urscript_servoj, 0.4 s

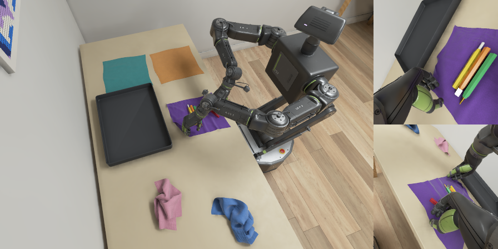R joints 98 27 -102 115 61 -64 70, 440 -3 795, -5 -2 -100, 89 46 -5, 9, tips 15 35 125, 21 58 125, 4 59 125, -13 60 122, -28 62 109. L joints 95 16 -97 64 77 -68 28, 630 84 811, -13 22 -97, -92 33 20, 30, tips 15 -24 125, 21 -69 126, 4 -69 126, -13 -70 122, -28 -72 109. Torso joints 253. Base. Camera 861 637 1835, -17 -49 -85, -95 32 0
servoj([1.7107, 0.4786, -1.7779, 2.0152, 1.0622, -1.1224, 1.2232]) # right
rq_move(231) # right
set_thumb([0.015, 0.035, 0.125]) # right
set_index([0.021, 0.058, 0.125]) # right
set_middle([0.004, 0.059, 0.125]) # right
set_ring([-0.013, 0.060, 0.122]) # right
set_little([-0.028, 0.062, 0.109]) # right
servoj([1.6643, 0.2879, -1.7010, 1.1172, 1.3522, -1.1901, 0.4855]) # left
rq_move(175) # left
set_thumb([0.015, -0.024, 0.125]) # left
set_index([0.021, -0.069, 0.126]) # left
set_middle([0.004, -0.069, 0.126]) # left
set_ring([-0.013, -0.070, 0.122]) # left
set_little([-0.028, -0.072, 0.109]) # left
set_torso([0.253])
set_base([0.000, 0.000, 0.0000])

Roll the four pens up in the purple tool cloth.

servoj([1.7042, 0.4773, -1.7841, 2.0120, 1.0605, -1.1202, 1.2219]) # right
rq_move(221) # right
set_thumb([0.015, 0.034, 0.125]) # right
set_index([0.022, 0.063, 0.126]) # right
set_middle([0.004, 0.061, 0.126]) # right
servoj([1.6581, 0.2856, -1.7316, 1.1183, 1.3575, -1.1603, 0.4975]) # left
set_index([0.021, -0.070, 0.126]) # left
set_middle([0.004, -0.069, 0.125]) # left
set_torso([0.254])
